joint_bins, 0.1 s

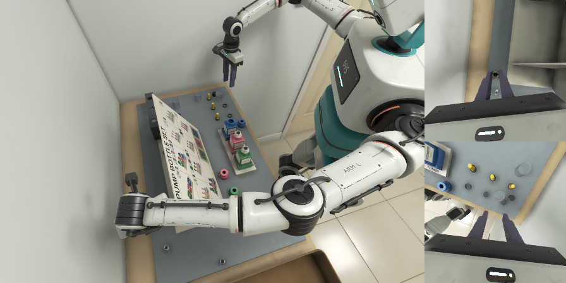R joints 109 38 -122 87 107 -72 -3, 520 -239 117, 0 1 -100, 71 -71 0, 43. L joints 91 43 -104 34 114 -75 -57, 626 461 111, 18 -19 -97, -71 -71 1, 21. Torso joints 366. Base. Camera 400 592 754, 15 -57 -81, -97 -23 -1

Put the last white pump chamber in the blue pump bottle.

128 128 128 128 128 128 128 86 132 129 129 130 126 125 130 32 128 128 128 128
